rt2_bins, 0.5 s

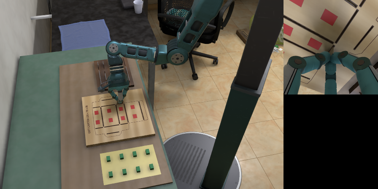R 381 212 54, 0 0 -100, 64 -77 0, 0, tips 0 -9 152, 6 3 152, -6 3 151. Base. Camera -134 980 1016, 33 -62 -71, -89 -46 0

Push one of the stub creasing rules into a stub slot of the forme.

0 129 129 122 128 128 126 227 128 128 128 128 128 128 127 128 128 128 128 128
